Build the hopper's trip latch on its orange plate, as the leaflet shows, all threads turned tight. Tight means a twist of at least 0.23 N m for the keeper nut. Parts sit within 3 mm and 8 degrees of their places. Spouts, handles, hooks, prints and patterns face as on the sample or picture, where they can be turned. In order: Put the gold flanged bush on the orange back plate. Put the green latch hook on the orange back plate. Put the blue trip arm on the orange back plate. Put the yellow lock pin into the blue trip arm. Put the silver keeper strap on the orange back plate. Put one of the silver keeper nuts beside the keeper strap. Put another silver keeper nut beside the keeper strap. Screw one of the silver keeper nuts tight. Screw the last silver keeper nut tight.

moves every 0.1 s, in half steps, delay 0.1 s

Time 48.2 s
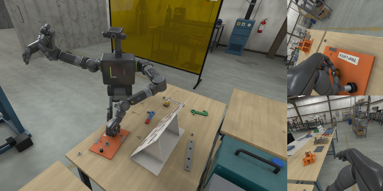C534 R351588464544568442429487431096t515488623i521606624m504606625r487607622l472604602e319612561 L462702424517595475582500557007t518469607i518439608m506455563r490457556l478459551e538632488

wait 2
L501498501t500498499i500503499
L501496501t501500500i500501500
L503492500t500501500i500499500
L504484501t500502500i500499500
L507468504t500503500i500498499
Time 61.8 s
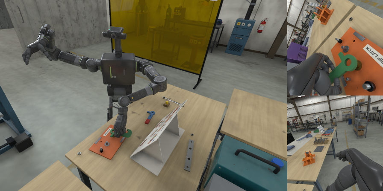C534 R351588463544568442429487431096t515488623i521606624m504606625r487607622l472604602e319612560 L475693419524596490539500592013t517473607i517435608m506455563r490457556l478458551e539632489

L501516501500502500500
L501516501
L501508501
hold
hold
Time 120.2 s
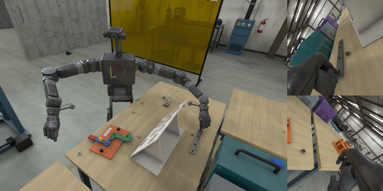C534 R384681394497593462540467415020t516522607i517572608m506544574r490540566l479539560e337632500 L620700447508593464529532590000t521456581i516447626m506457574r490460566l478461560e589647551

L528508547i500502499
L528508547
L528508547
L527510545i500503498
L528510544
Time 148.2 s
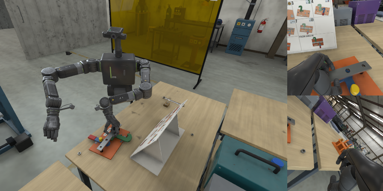C534 R384681394497593463540467415020t516522607i517572608m506544574r490540566l479539560e337632500 L458692415480585451408500538016t516475607i517433609m506455563r490457556l478458551e513645484

L502500504
L501504501
L501506501
L503504503
hold
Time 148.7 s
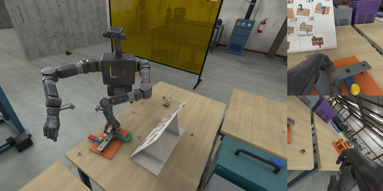C534 R384681394497593463540467415020t516522607i517572608m506544574r490540566l479539560e337632500 L458694415480584450408501538016t517475607i517433609m506455563r490457556l478458551e513646485

hold
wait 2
L502496504
L502500504t501485493
L500504503
L500508503
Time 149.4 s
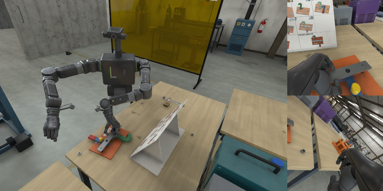C534 R384681394497593463540467415020t516522607i517572608m506544574r490540566l479539560e337632500 L458696415480584450408500538016t517475607i517433609m506455563r490457556l478458551e513647485

L502510504
L503508503
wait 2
L501500501t501488496i503514493
L501496501t500496498i501505498
L501492501t500501500i500499500
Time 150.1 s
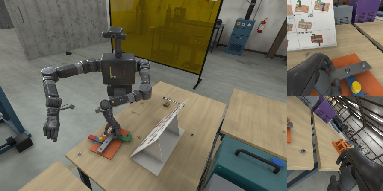C534 R384681394497593462540467415020t516522607i517572608m506544574r490540566l479539560e337632500 L458697415480584450408501538016t517475607i517433609m506455563r490457556l478458551e513648485

L503482503t500502500e504484498
L513458509500502497500t500503500i500497500
L527438518500504494500t499505500i499494500m500501503r500501502l500501501
L547430529501508490500t499506500i499493499m500500506r500503503l500502505
L564430539502512486500t500503500m500500506r500501505l500501504e571456505
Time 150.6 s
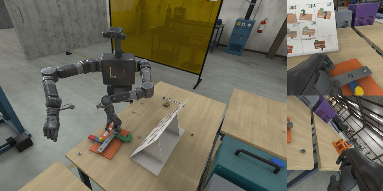C534 R384681394497593463540467415020t516522607i517572608m506544574r490540566l479539560e337632500 L463686419482585451409504541024t516480607i516427609m506456566r490458557l478459552e520641484

L578438545503516484500m500500506r500501503l501502504e586452512
L581450548502516483500t501497499i501504499m500501506r500501507l501501505e587458519
L584458551503516481500t501495499i501506499e586464526
L586462550503516481500e584466532
L588464552503516481500i500503500e587466540
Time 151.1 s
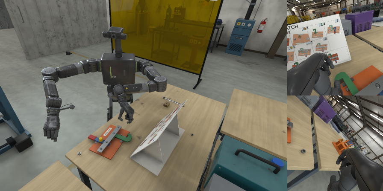C534 R384681394497593463540467415020t516522607i517572608m506544574r490540566l479539560e337632500 L485673431489589455418518554019t517477606i517430607m506457574r490460566l479461559e544630491

L586468550505518483500t500499500e588472549
L586466550505518483500e584470556
R503498503t500503500i500497500 L588468552506516481500i500502500e583472563
R510498501503498500500t500502499i500498499l500500499 L588470552506516481500t500496499i501506498m500500498r500499498l500499499e580474572
R522502496507496501500t501504499i501496499m500500498r500500498l500500498 L588472549505518483500t500499500i500502500m500499500r500499500l500500501
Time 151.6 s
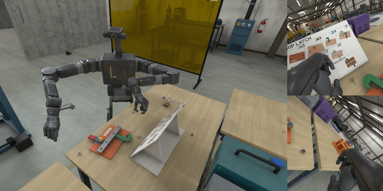C534 R385681394497593463540467414018t517524607i517570608m506544574r490540566l479539560e337632500 L508665445497592460432528568016t517476606i517433607m506457574r490460565l479461559e567622507

R545516489516490503500t500499500i500499500m499500500r500500501l501500500 L589474550506518484500t500499500i500498500m500500501r500500501l500500501
R568530483526484504500t500501500i500498500m500500499r499500500l501500500 L591474549506516484500
R582544480530480503500i500500501m500500501r500500501l500500501 L591476549505518486500
R588552480531480501500i500498500 L592478550504518487500
R583544483530480503500i500501500 L591480552502518489500
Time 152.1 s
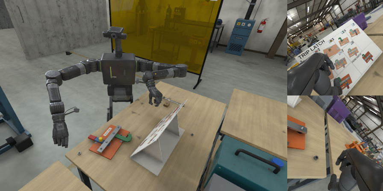C534 R403691390499599485553488416015t517525606i517568608m506544574r490540566l479539559e354634485 L533659459504593464449533579016t517475606i517431607m506457574r490460566l479461560e586623537

R576530484527480500500 L591480552502520491500
R555514490518486498500i500501500 L592482550504520493500
R529504494510492498500 L593484549507520493500
R508498500 L592488547508520494500
R499498501 L592492544510520495500e487536604
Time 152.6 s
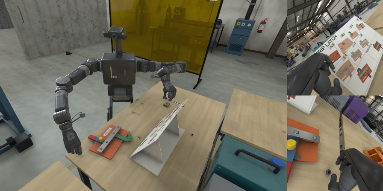C534 R416695388500600501562501422015t517526606i517569607m506544574r490540566l478539560e371638477 L558655472504595468466532589016t517475606i517431607m506457575r490460566l479461560e591631574

L594498542511520494500e484536587
L594506539511520494500e482532565
L597516536510520495500
L599526530510520495500
L597532514512522495500
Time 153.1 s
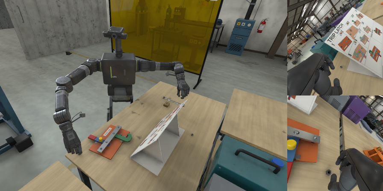C534 R415695388500600500562500422015t517526606i517569607m506544574r490540566l478539560e371638477 L584658482502597476485524596016t517475606i517431607m506457575r490460566l479461560e587638592

L593538498512522495500
L581546473511522497500
L565552451510520495500
L544556430510520495500
L522560418511520497500
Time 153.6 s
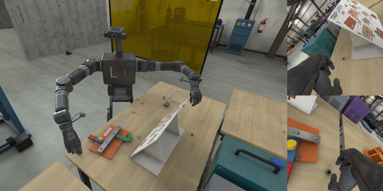C534 R415695388500600500562500422015t517526606i517569607m506544574r490540566l478539560e371638477 L605672473501599487505513599016t517475606i517431607m506457575r490460566l479461560e590633579

L507560415510520498500
L498562412508520497500
L491564414508520497500
L487566419510520498500
L487562421508518500500e471508380
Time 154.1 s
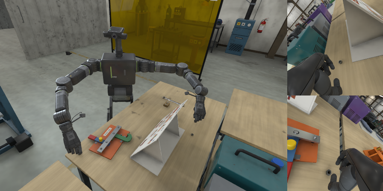C534 R415695388500600500562500422015t517526606i517569607m506544574r490540566l478539560e370638477 L605690450500600496523504597016t517475606i517431607m506457575r490460566l479461560e590630548

L487554427507516498500e464518382
L489532450504512498500e468518415
L491518474503508500500
L498504493
hold
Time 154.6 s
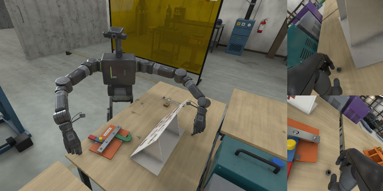C534 R415695388500600500562500422015t517526606i517569607m506544574r490540566l478539560e370638477 L603699438499600501533499594016t517475606i517431607m506457575r490460566l479461560e583634529

hold
hold
hold
hold
L494496500
R496496504
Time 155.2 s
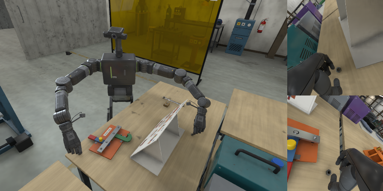C534 R415695388500600500562500422015t517526606i517569607m506544574r490540566l478539560e370638477 L603699438500600501533500594016t517475606i517431607m506457575r490460566l479461560e583634529

L494496500
hold
L496496502
hold
R499500501 L497496503500498500500
R499502501 L497496500500496500500
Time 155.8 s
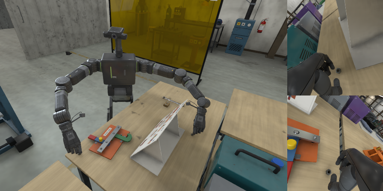C534 R415695388500600500562500422015t517526606i517569607m506544574r490540566l478539560e370638478 L602699438500600501533500595016t517475606i517431607m506457575r490460566l479461560e583633529

R499510501 L496496496499490499500
R499522501 L490496491497480500500
R497534503 L487498488499474501500
R497538503 L489502488500476500500
R499534501t501503500i500496500 L493510493499484499500
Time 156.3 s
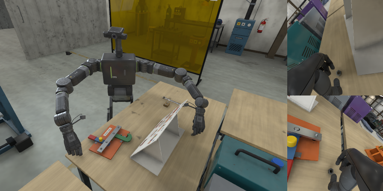C534 R415701388500600500562500422015t517526606i517569607m506544574r490540566l478539560e371642477 L601699435499600500517500598016t517475606i517431607m506457575r490460566l479461560e584632530

R499522501t501504500i500495500 L497520497499492499500
R500510503t501504500 L499526501t501496500i500504500
Rt500503500i500495500 L499520501t501495500i500505500
Ri500495500 L497510503
Rt500502500i501495500 Li500505500
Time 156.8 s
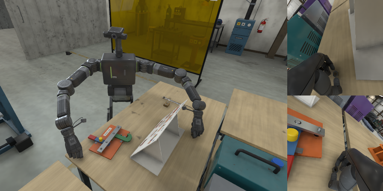C534 R415706388500600500562500422008t517530606i518563608m506544574r490540566l478539560e372644477 L601705435500600499512501599010t518471606i517435608m506457574r490460566l479461560e583634529

Rt500502500i500495500 Li501505500
Rt500499500i500499500 Lt500499500i501505500
Rt500502498i500497498m500500499r500500499l500500499 L497496500t500498500i501505500
Rt501506497i501495497m500500497r500500497l501500497 Lt500499500i500501500
Rt501507497i501494497 Lt500498499i500502499m500500499r500500499l500500499
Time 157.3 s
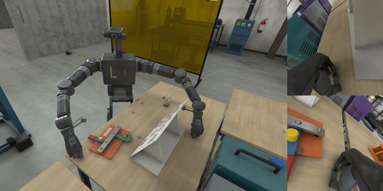C534 R415706388500600500562500422006t517531606i518560607m506544574r490540565l478539559e372644477 L600705435500600499512501599006t518469606i518440608m506457574r490460566l479461560e583634529

Rt501507498i502493497m500500497r500500497 Lt501495497i501505496m500500497r500500497l501500497
Rt500507497i501492497m500500497r500500497l501501497 Lt501493497i501507496
R499498501m500500497 Lm500500497r500500497
R499494501m500500497r500500497 L499494501t500493497i501509496m500500497r500500497l501500497
R497486503500498500500m500500497r500500497l500500498e500486497 L500488506m500500497
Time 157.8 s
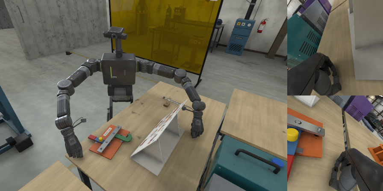C534 R415705388500600500562500422005t518532606i518560608m506544569r490540561l479540555e372644477 L600705435500600499512501599005t518468606i518440608m506457571r491460563l479461557e583634529

R499468507500494500500 L505472518500496500500m500500497r500500497
R499452516500488500500m500500497r499501497l500500498 L511456536500494500500m500500497r499500497l500500498
R502446528500478500500 L520438556500490500500e525466560
R501444535500468500500 L525428571500488500500m500500497r500499497l500500498e527466575
R502448540500464500500m500501498r500501499l500501499 L527424578500486500500
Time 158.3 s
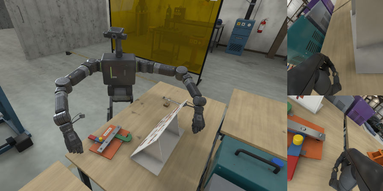C534 R416696392500600500571501430004t518532606i518560608m506544565r490541557l479540552e367638479 L604695443500600499506501600005t518468606i518440608m506457567r490460559l479461553e588627543

R502454540500464500500 L527428581501486501500
R502470540501464499500 L524430581501488501500m500499498r499499499l500499499
R502484537501462499500r500502499l500501499 L521430581501488499500
R504494538500462500500 L516432584501486499500
R502496540500464500500 L506434586501486501500m500499499r500499499l500499499
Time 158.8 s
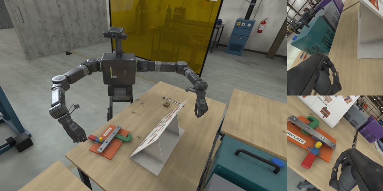C534 R417687402500600500591500459005t518532606i518560608m506545563r490543556l478542551e363637480 L611676465500600499494501600005t518468606i518440608m506456563r490459557l479460552e592630567

R501498541501464499500 L491438588501486501500
R502498540501464499500 L470442581500486500500
R502500540500462500500e500498500 L444448563501486499500e491534549
R502500540500462500500 L422454545503486500500
R502498537500464500500 L408464522501486501500
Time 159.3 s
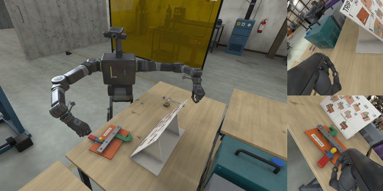C534 R418687413500600499600500493005t518532606i518560608m506545563r490543556l478542550e362638481 L603662485501600499480501598005t518468606i518440608m506455563r490458556l478459551e589639583

R504500538503464500500 L398474506501486501500
R504498538503464500500 L395486492501486501500
R504498538500464500500 L394494486501486501500
R502500537500464500500 L396500482501486501500
R500502533500468500500 L398504479500486500500
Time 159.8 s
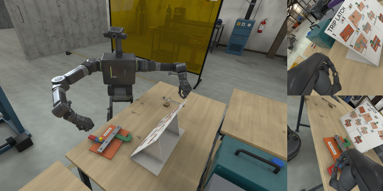C534 R419687423500600500597500526005t518532606i518560608m506545563r490543556l478542550e362639481 L577658484500600499467501594005t518468606i518440608m506455563r490458556l478459551e591635578

R500508524500478500500 L397508477500486500500
R499512516500488500500t500506497i502491495 L398510476501486501500
R499512507 L399512474501486501500
R499508501501498499500 L399514474499486501500e486446402
L401514473499486501500e477444394
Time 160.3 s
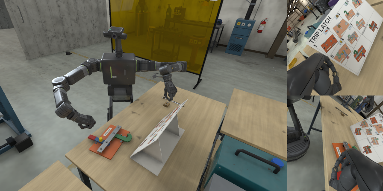C534 R419690427500600500592500540005t518532606i518560608m506545563r490543556l478542550e362641481 L550661477500600500455500589005t518468606i518440608m506455563r490458556l478459551e591623555

R499498501500500500500 L404514473500484500500e465442386
Re499492499 L402520474501484501500
L404520473499484501500
L404522473499486501500
L404524473500486500500
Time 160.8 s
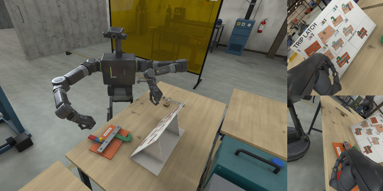C534 R419690427500600500591500540005t518532606i518560608m506545563r490543556l478542550e362640481 L524666469500600500443500582005t518468606i518440608m506455563r490458556l478459551e577610524

L406526473500486500500
L406528473500486500500
L406528473499486501500e403498416
R500498503 L406528473499486501500
L408528471500486500500
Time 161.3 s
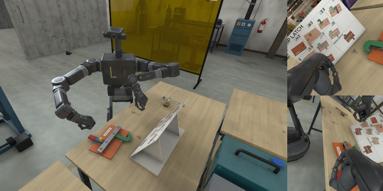C534 R419690427500600500591500540005t518532606i518560608m506545563r490543556l478542550e362640481 L498674461500600500432500574005t518468606i518440608m506455563r490458556l478459551e553610499

L408530471500484500500
L409530472499486501500
L411532474499486501500e400524462
L418530475499486501500
L428528478499488501500
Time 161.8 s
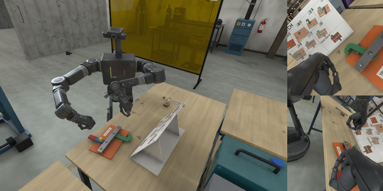C534 R419691427500600500591500540005t518532606i518560608m506545563r490543556l478542550e362640481 L473683453500600500423500563005t518468606i518440608m506455563r490458556l478459551e525616486

L448528483499492501500
L473524492
L490516499t499493496r500499500l500499500
L500506500500500500500
hold
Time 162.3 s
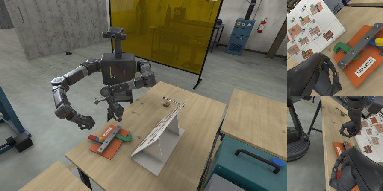C534 R419690427500600500591500540005t518532606i518560608m506545563r490543556l478542550e362640481 L463690449500600500419500559005t518468606i518440608m506455563r490458556l478459551e516621484

hold
hold
hold
L503498503
R503496503 L504500504
L506500503
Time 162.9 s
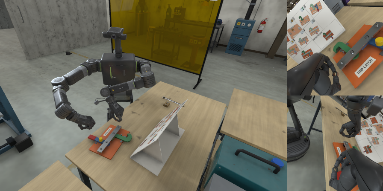C534 R419690427500600500592500540005t518532606i518560608m506545563r490543556l478542550e362640481 L463690449500600500419500559005t517468606i518440608m506455563r490457556l478458551e516622484

hold
R503498503
hold
hold
B501495506
B502487516
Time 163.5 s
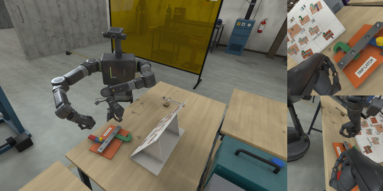C534 R420690427500600500591500541005t518532606i518560608m506545563r490543556l478542550e362640480 L464690449500600500419500559005t517468606i518440608m506455563r490457556l478458551e516622484

L499498501 B503477529
B504469539
B506460549
B507454557
B509449565
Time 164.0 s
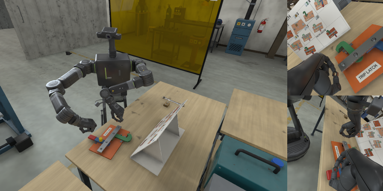C534 R424690418500600500584500555005t518532606i518560608m506545563r490543556l478542550e359640462 L465690447500600500411500545005t517468606i518440608m506455563r490457556l478458551e511622490

B510445571
L501498501 B511442574
B511440576
B511440575
B510442573
